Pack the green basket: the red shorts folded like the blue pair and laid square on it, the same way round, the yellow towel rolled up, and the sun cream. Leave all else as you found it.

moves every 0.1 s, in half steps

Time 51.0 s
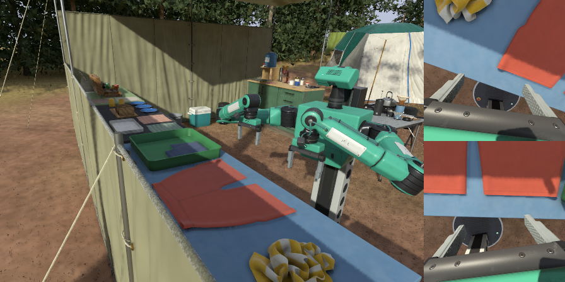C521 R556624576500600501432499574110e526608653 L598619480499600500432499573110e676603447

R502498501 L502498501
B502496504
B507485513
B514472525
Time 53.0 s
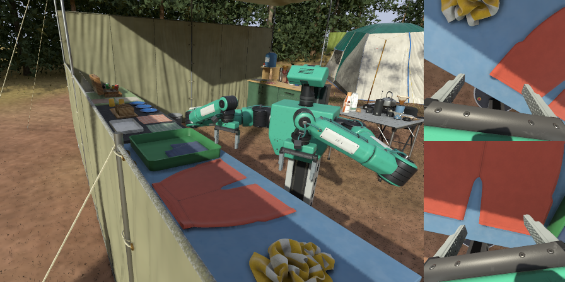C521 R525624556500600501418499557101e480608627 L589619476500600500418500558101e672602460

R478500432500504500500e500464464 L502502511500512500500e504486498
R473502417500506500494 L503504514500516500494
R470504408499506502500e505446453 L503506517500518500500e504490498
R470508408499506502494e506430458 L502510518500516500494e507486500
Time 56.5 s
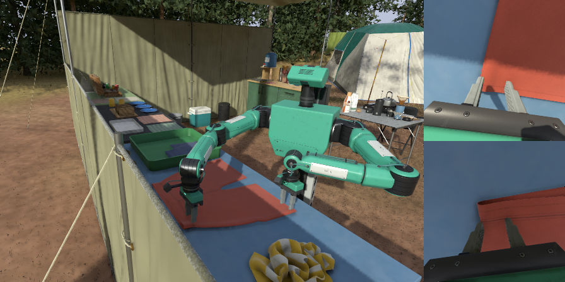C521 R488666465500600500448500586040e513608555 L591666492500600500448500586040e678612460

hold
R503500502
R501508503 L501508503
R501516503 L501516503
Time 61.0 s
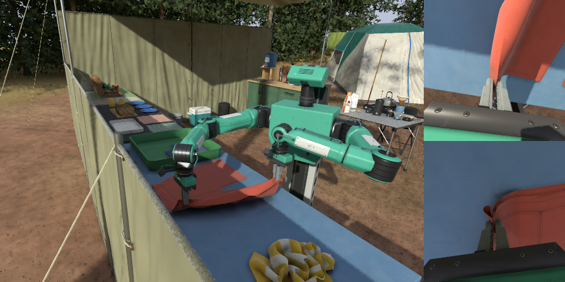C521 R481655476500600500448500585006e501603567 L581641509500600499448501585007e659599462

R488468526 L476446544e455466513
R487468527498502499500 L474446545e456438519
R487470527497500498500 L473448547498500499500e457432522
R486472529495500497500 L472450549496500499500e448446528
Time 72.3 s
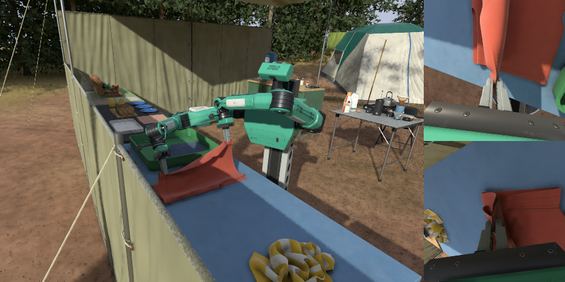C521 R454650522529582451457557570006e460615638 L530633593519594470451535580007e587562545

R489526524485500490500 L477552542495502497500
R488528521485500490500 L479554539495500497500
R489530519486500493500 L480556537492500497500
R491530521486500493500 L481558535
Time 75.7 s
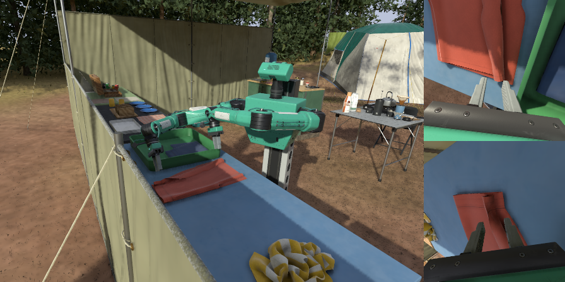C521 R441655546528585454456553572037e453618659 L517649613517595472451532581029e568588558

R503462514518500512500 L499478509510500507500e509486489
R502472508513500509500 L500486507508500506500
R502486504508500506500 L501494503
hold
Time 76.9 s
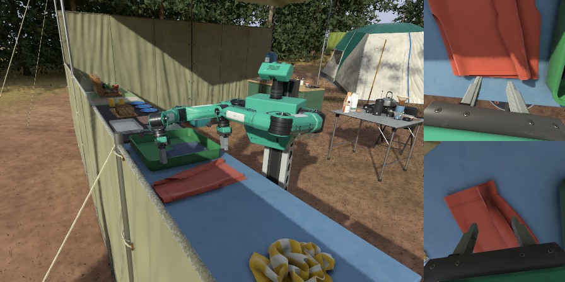C521 R447646549516595473468531589063e453609655 L527642592508599486471515595046e588587534

R533492508514524500506 L541486414510528499503e580504438
R539494509516526498500 L539488416509530501500
R542494509513526499505 L536492418509530501503
R542496509513528499500 L531496422507532500500
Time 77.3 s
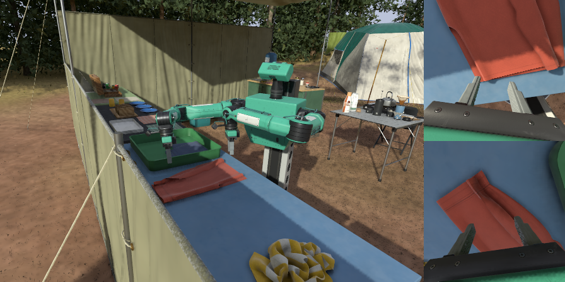C521 R455645551512597481486521597074e453607653 L535640574504600492493508599052e606589521

R542498509512530501504 L524498427506532499500
R545500511510530499500 L522498431503530499500
R548502511510530499504 L523500433503528499504
R549504509509532501500 L521500437503528499500
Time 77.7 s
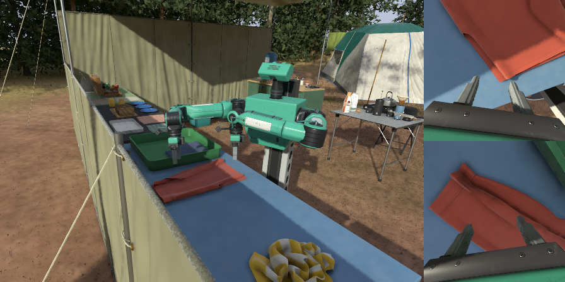C521 R465646553508599486509513599082e454607652 L539640558503600495516505599056e619592515

R549504509511532502503 L518500440503528499500
R548504511509532501500 L517500442503528502500
R551506510509532501500 L515502445503528502500
R551508510509532501500 L511502447502528501500e533504491
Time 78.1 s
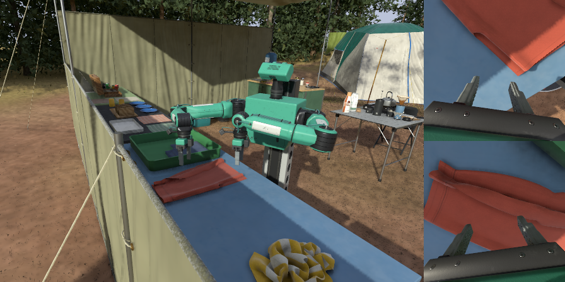C521 R475647555504600492533507594085e455606649 L542641545501600497537502593056e628594512

R550508512509532501504 L509502451502528501503
R550510512506532502500 L506502451503526499500
R550512512506532502500 L502504453503528499500
R549514513507532500500 L498504456502528501500
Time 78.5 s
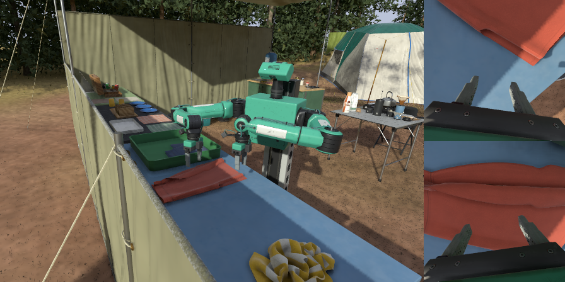C521 R485650557501600496555503584089e456607646 L543642534501600499556500583059e632595511

R549516513507532500500 L496504456502528501500
R547522512504532501500 L491504460502530501500
R546530514503532499504 L485506461502532501500
R545548516503532499500 L481512461500532500500
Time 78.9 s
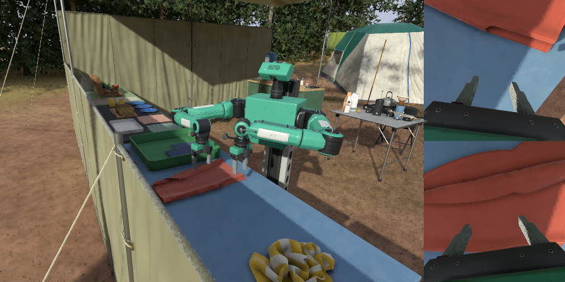C521 R496655559500600500574500568093e457610643 L541643525500600500574500568059e633597510

R542562513500530500497e506524492 L478516461500530500500
R534556511498524499500e503526499 L480514469500524500500
R523536508498516499500 L486506481499518502500
R513518506500508500500 L494500491
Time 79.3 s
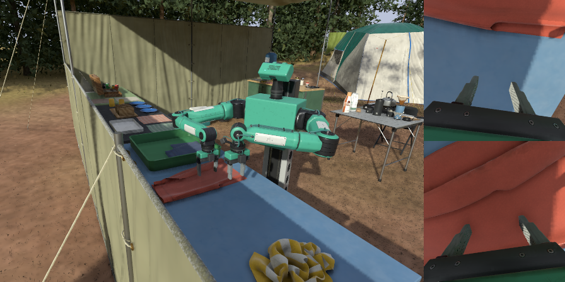C521 R503667562500600500585500553090e458615643 L536646518500600501585499553059e629599511

hold
hold
hold
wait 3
R498506506500502500500 L499500504
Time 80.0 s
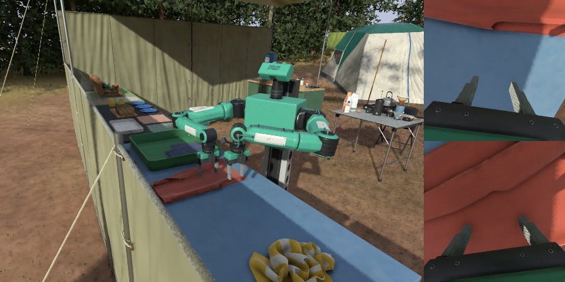C521 R503667562500600500585500552090e458615643 L536646517500600500585500552059e629599511

R494512513 L496500507498502499500
R487510523 L489502512e482496505
R482506531 L484504516500500500500e479498506
R481502535 L481508521e474504507
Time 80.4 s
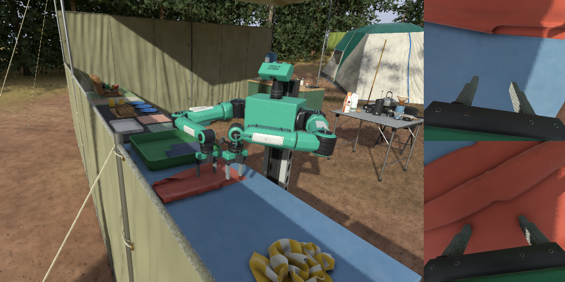C521 R500670566500600500586500552090e456616648 L533647519500600500586500552059e626598512

R481498535 L480510523
R481496535 L479508524
R481498535 L478510526
R479496534 L476510525
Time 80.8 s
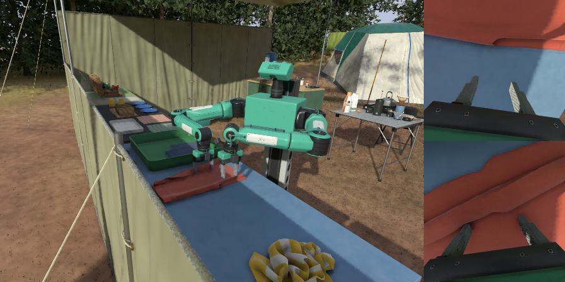C521 R496670574500600500586500552090e454615656 L528650525500600500586500552059e621600514

R481496533 L478510526
R482496534 L479510524
R481496535 L477508523
R481496535 L477508523
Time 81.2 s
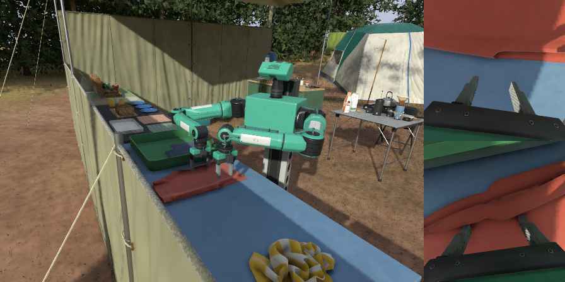C521 R491669581500600500586500552090e452614665 L523652530500600500586500552059e615601516

R482496534 L477508523
R481494533 L477508523
R481490533 L477508523e472500513
R483486532 L480510523
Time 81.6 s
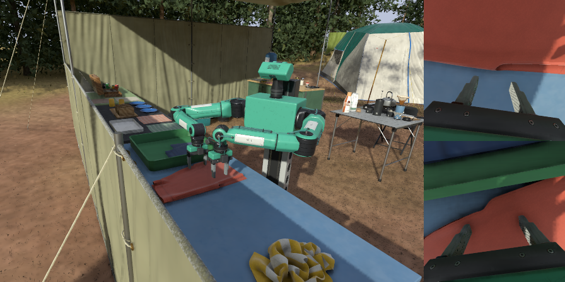C521 R487668589500600500586500552090e451614674 L517654535500600500586500552059e609602518

R484480530 L481510521
R489470524 L486510514
R492466516 L489510512
R496470509 L494506508
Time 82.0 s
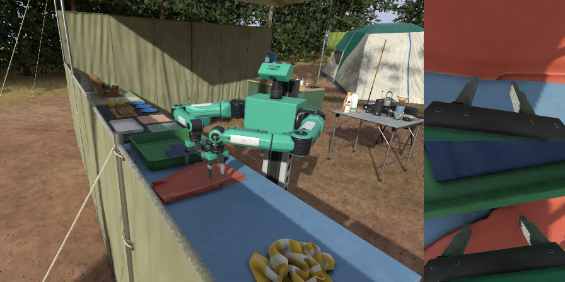C521 R483663594500600500586500552090e451611680 L514657538500600500586500552059e605603521

R498478506 L498504506
R501488503
hold
hold
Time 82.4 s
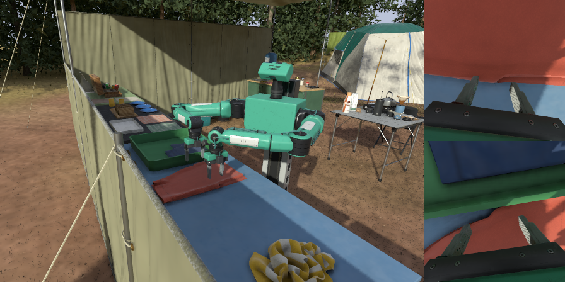C521 R483660594500600500586500552090e450610681 L513658539500600500586500552059e605604521

R507498490500500500491 L501500503500500500505
R507500478500500500476e500494471 L498506506500500500503
R509504465e501500460 L494514508
R511510459501500503496 L493522510499500502500
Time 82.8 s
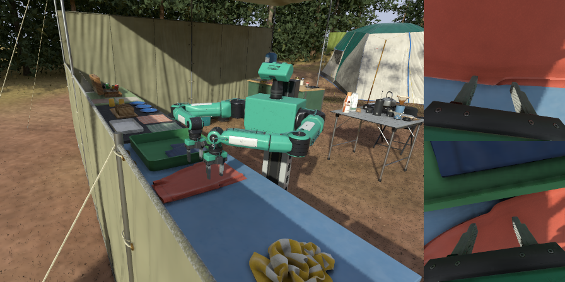C521 R484661590500600500586500552066e450610676 L512659540500600500586500552062e604605522

R512522465 L493532510
R511530473 L496536507
R507528486 L499530504
R504520493 L503522502
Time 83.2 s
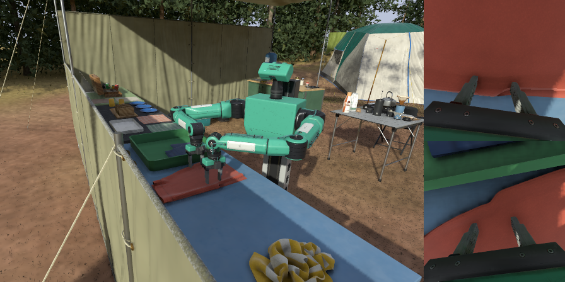C521 R485666584500600501586500552062e451613669 L511666542500600500586500552062e602609523

R503510499
L502502501
hold
hold
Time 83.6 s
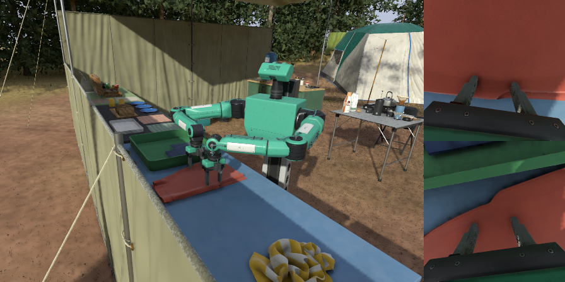C521 R486668584499600500586500552062e451614669 L511668542500600500586500552062e602610523

hold
R501502498 L504502501
R501506498498500499500 L503508499
R502508501 L503512499
R502508501 L502510501
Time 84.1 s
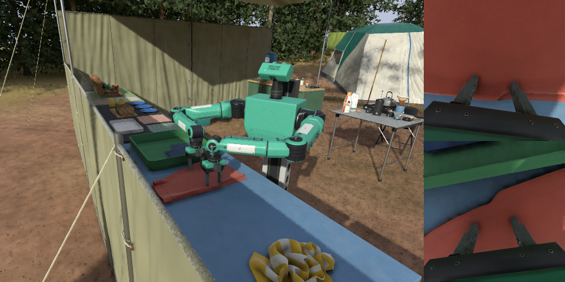C521 R485670583500600500586500552062e451614670 L511670542500600500586500552062e602611523

R502508501500498500500 L503508502
R502506501 L502506501
R502504501500500500500 L502504501
R503504499 L502504501
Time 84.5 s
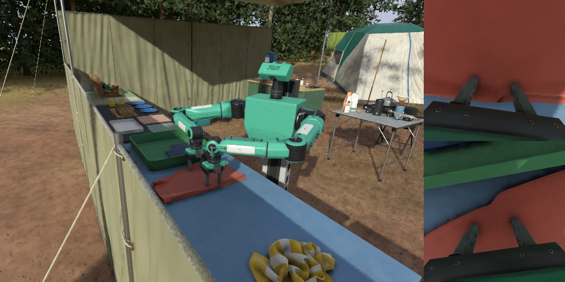C521 R485671584500600500585500552062e451615670 L511671542500600500586500552062e602612523

hold
R502502501
hold
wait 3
R502504501500500500493 L502504501501500498493
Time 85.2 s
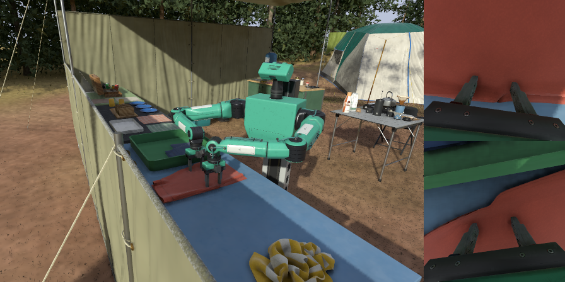C521 R485672583500600499585500552061e451615670 L511671542500600500586500552061e602612523

hold
hold
hold
R502504501500500500495 L504504501500500500494
hold
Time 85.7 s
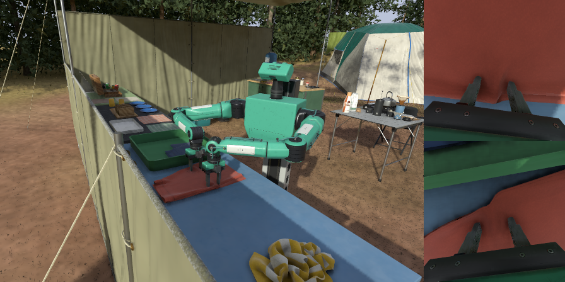C521 R485672583500600499585500552050e451615670 L511671542500600500585500552050e602612523

R503502499500500500493 L502506501500500500494
hold
R502504501502500501494 L504504501500500500494
hold
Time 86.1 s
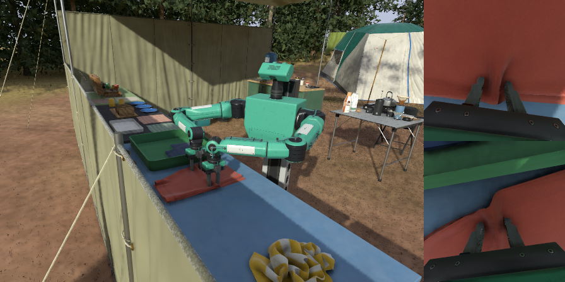C521 R485672583500600499585500552038e451615670 L511671542500600500585500552039e602612523

R502504501500500500494 L503504499500500500494
hold
R502504501501500498494 L502504501501500498494
hold
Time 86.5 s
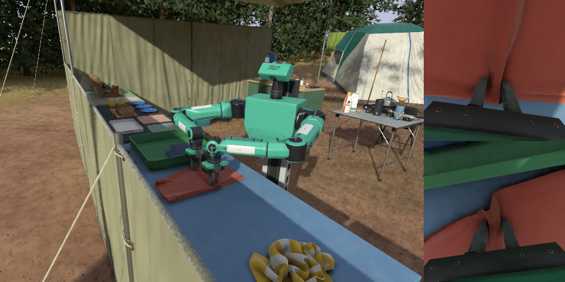C521 R485672583500600499585500552027e451615670 L511671542500600500585500552028e602612523

R502504501500500500494 L503506499500500500493
hold
R502504501500500500493 L504504501500500500494
hold
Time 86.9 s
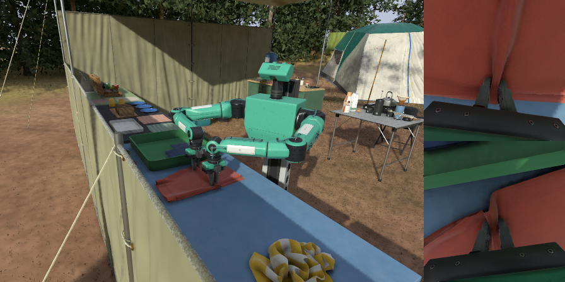C521 R485672583501600499585500552017e451615670 L511671542500600500585500552017e602612523

R502504501502500501493 L503504499500500500493
hold
R500504500500500500493 L502506501500500500493
L502506501500500500493
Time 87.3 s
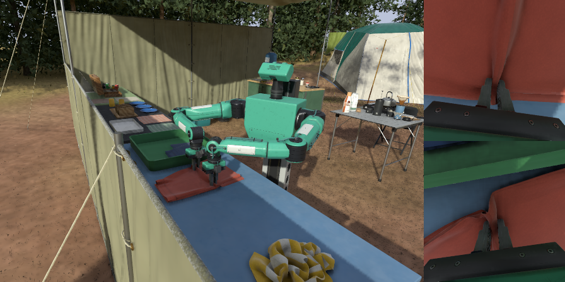C521 R486672583500600499585500552013e451615670 L511671542499600500585500552012e602612523

R500504500500500500493 L503504499501500498494
R500504500500500500493 L503504499501500498494
R502504501500500500494 L502506501500500500494
hold
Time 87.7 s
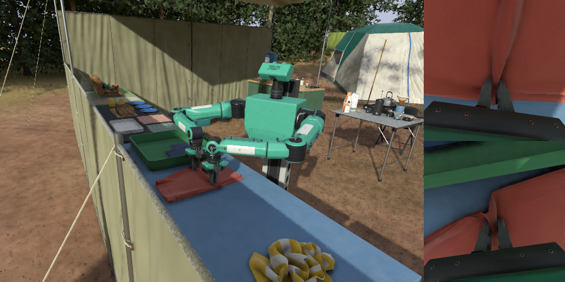C521 R486672583501600499585500552013e451615670 L511671542500600500585500552012e602612523

L504504501
hold
hold
R502488501502502501500 L502488501
